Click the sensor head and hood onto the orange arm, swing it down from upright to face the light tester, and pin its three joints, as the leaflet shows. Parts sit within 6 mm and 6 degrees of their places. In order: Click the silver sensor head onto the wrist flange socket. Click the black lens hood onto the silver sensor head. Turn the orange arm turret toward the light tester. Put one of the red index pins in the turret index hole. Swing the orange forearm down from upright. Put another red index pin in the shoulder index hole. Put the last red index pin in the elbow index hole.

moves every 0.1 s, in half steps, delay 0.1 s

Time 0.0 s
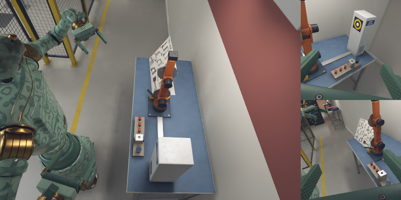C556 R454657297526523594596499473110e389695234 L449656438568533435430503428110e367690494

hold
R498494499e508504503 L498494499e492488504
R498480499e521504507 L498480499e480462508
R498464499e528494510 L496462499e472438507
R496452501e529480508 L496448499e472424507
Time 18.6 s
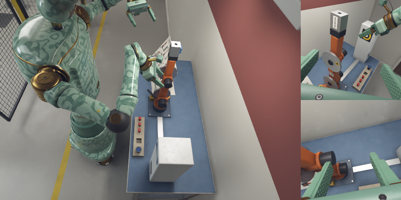C556 R534669391567574500499501400066e483653322 L511636471546533418412503452110e440658555

R494596444
R490594446
R486596445
R482594445
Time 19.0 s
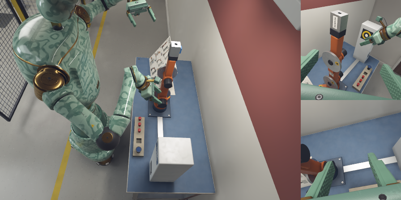C556 R532692378567574500499501400060e472667311 L511636471546533418412503452110e440659555

R478594447
R476594449498502500500
R474594449
R472594449
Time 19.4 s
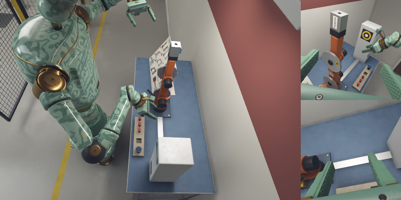C556 R528712367567574499499500400060e459673303 L511636471546533418412503452110e440659555

R470594449
R470592451
R470594449
R470594451
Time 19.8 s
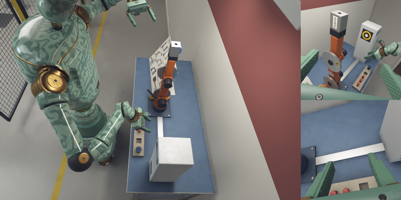C556 R522732357567574499498500400060e448676297 L511636471546533418412503452110e440659555

R468596449
R468594449
R472588451
R474580457
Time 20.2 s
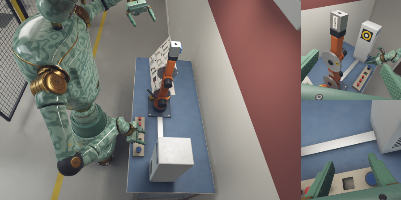C556 R516750347567574499498500400060e440679295 L511636471546533418412503452110e440659555

R479562467
R485542477
R494518490
hold
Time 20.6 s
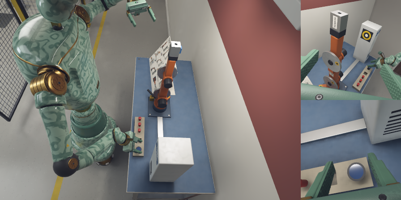C556 R512762341567574499498500400060e437681295 L511636471546533418412503452110e440659555

R500498500
hold
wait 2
R504522500
R508542500
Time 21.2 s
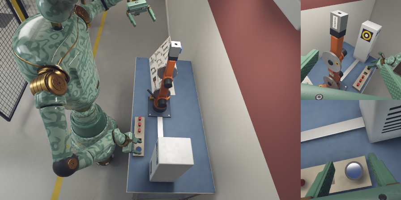C556 R513762341567574499498500400060e438681296 L511636471546533418412503452110e440658555

R508548500
R504542500
R500536500
R498530500
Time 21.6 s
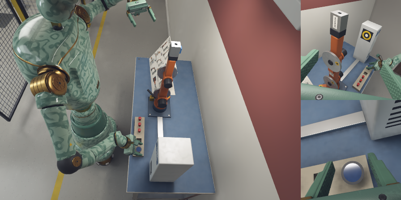C556 R514773341567574499498500400060e439687300 L511636471546533418412503452110e440658555

R500516500
R500506500
hold
hold
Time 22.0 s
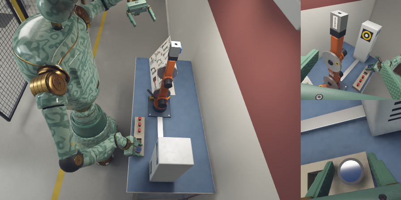C556 R514775341567574499498500400060e439688301 L511636471546533418412503452110e440658555

R498500500500500500460
R500500500500500500460
R500500500500500500463
hold
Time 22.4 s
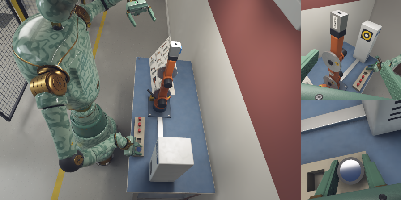C556 R514775341567574499498500400036e439688301 L511636471546533418412503452110e440658555

hold
hold
R500472500
R500442502
R506416508
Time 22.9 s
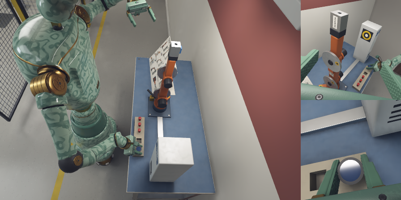C556 R514769341567574499498500400036e439685299 L511636471546533418412503452110e440659555

R511404520
R519400535
R522400547
R526404551
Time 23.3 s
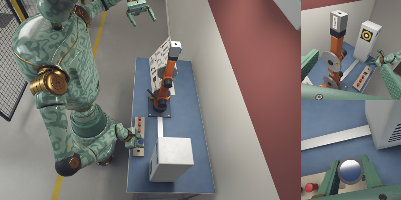C556 R518747349567574499498500400036e441679295 L511636471546533418412503452110e440659555

R528404553
R526404555
R526406553
R526404553e553488524
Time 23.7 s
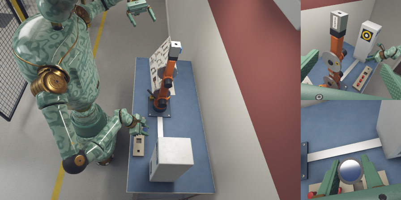C556 R522729359567574499499500400036e449677298 L511636471546533418412503452110e440659555

R526404553e559486528
R526404553e561486532
R526404555e565484539
R524404555
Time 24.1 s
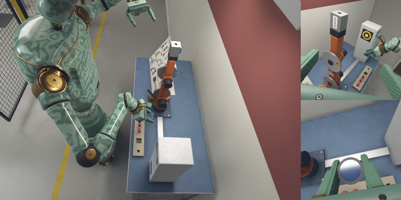C556 R529707371567574499499500400036e462674305 L511636471546533418412503452110e441659555

R522406555
R520404555
R518404557
R516406557
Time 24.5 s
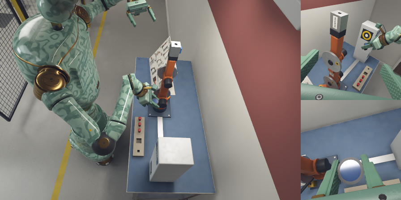C556 R533687383567574499499500400036e475666315 L511636471546533418412503452110e441659555

R514404559
R510404558
R508406558
R508404560
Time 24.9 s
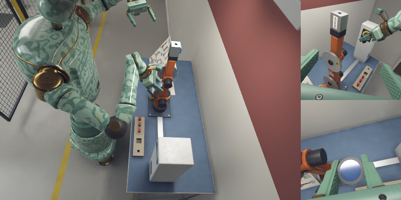C556 R535667395567574499499499400036e486652327 L511636471546533418412503452110e441659555

R506404560502500500500
R502406562
R500408562
R500406562e509426568
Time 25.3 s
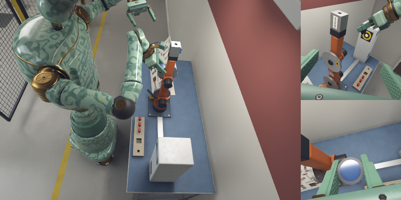C556 R536650407566575499498500400036e491635340 L511636471546533418412503452110e441659555

R500406562e503432572
R500412560
R500422554
R498436540
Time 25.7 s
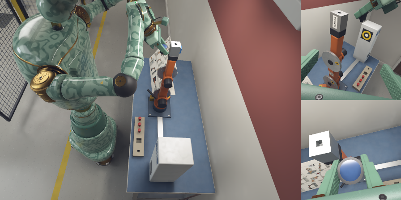C556 R536630420566575499498500400036e491621355 L511636471546533418412503452110e441659555

R497458526
R498478512
hold
hold
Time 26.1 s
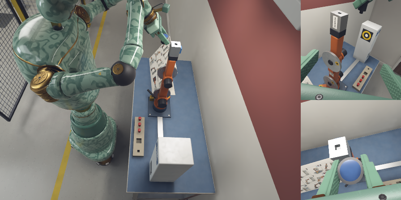C556 R536626423567574499499500400036e490617359 L511636471546533418412503452110e440659555

hold
R518500507
R537502515
R553508522
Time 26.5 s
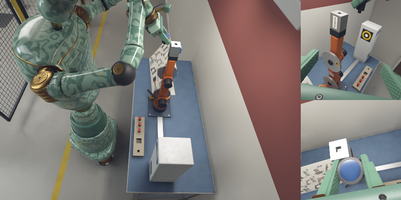C556 R540626424566575499499500400036e490619362 L511636471546533418412503452110e440659555

R557508526
R553506524
R543504520
R530506511
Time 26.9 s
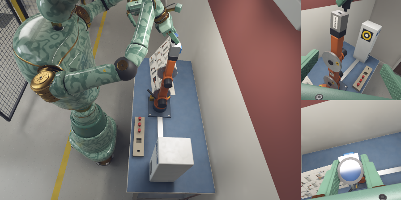C556 R552628430566575499498500400036e490622372 L511636471546533418412503452110e441659555

R516506507
R506506502
R500506500
hold
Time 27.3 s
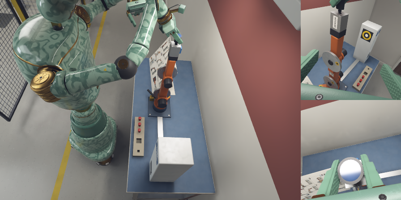C556 R553630430567574499499500400036e491623373 L511636471546533418412503452110e440659555

hold
R500498500
hold
hold
hold
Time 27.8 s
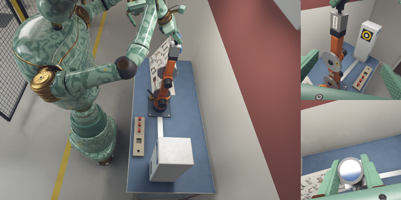C556 R553629430567575499499500400036e491623373 L511636471546533418412503452110e440659555

hold
hold
R498498498
hold
R498498500
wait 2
R498500498
hold
R500504498
R500506498
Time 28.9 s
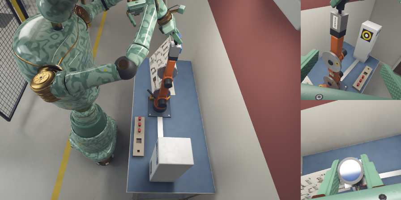C556 R553630430567574499499500400036e491624372 L511636471546533418412503452110e440659555

R500508498
R498508500
R498506500
hold
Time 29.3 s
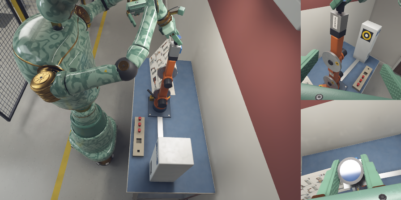C556 R553631430567574499499500400036e491625372 L511636471546533418412503452110e440659555

hold
hold
R500506500
R500514500
R500520498
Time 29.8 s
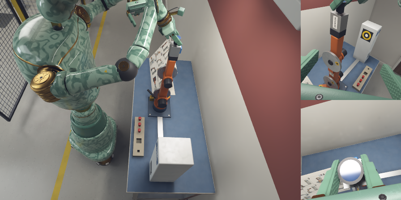C556 R553633430567574499499500400036e491626372 L511636471546533418412503452110e440659555

R498520500
R500522500
R502518500
R502508500
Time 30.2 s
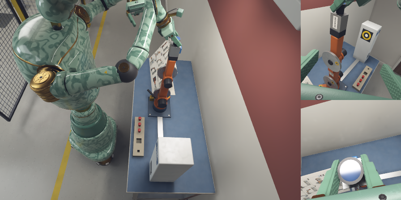C556 R553633430568573499499500400036e492626371 L511636471546533418412503452110e440659555

R502498500
R502496500
hold
hold
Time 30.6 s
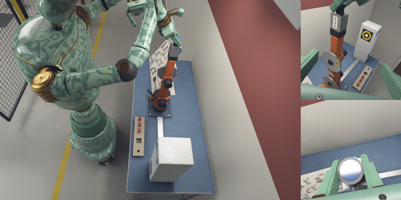C556 R553633430567575499499500400036e491625372 L511636471546533418412503452110e441659555

R498498500500500500500
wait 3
R500500500500500500539
R500498500502500500500
hold
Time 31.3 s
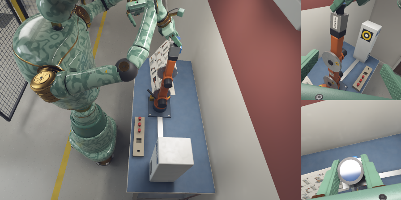C556 R553633430566575498499499400053e491625372 L511636471546533418412503452110e440659555

hold
hold
hold
R498498500
R488488500
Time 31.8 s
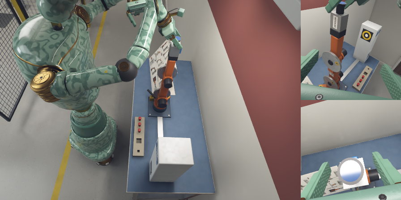C556 R553633430566575499499500400075e491625372 L511636471546533418412503452110e440659555

R478474499
R466462499
R460454500
R462458501
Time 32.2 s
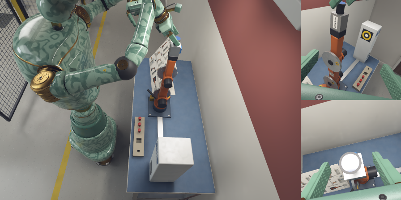C556 R547626430567575499499500400075e490620371 L511636471546533418412503452110e440659555

R472468501
R484482499
R494492500
hold
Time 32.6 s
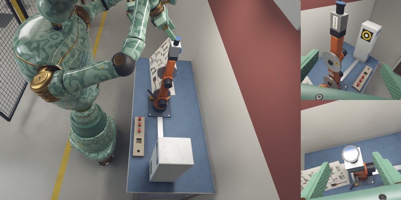C556 R543621430566575499499500400075e489617371 L511636471546533418412503452110e440659555

hold
hold
L498498498498500500500
L498496494494502502500
L497492486488506504500e504506498
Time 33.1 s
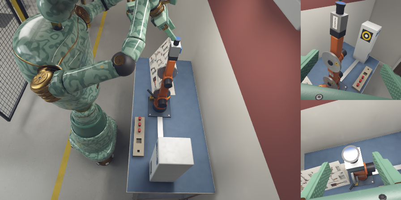C556 R543621430566575499499500400075e489617371 L511636470545531416412501453110e441659555

L497486480480508507500e504506498
L497482476472508509500e504512496
L497476472461508512500e506518492
L501470474453508516500e508522490
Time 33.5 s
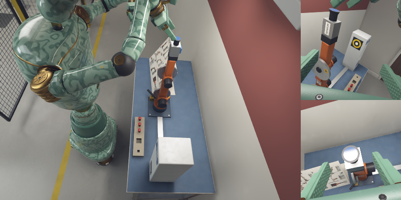C556 R543621430566575499499500400075e489617371 L511631465538514408410484460110e442662554

L509464478447508520500e510524490
L521462487441506526500e510530488
L532460497435500531500e509534486
L548468508432496539500e511532484
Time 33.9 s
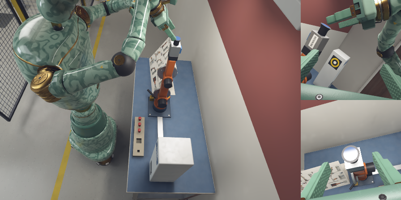C556 R543621430566575499499500400075e489616371 L516624463536481409416452476110e444667551

L563484520430490547500e509536482
L581504531430486553500e509540480
L595532540431482563500e507542478
L602566542439478570500e507540478
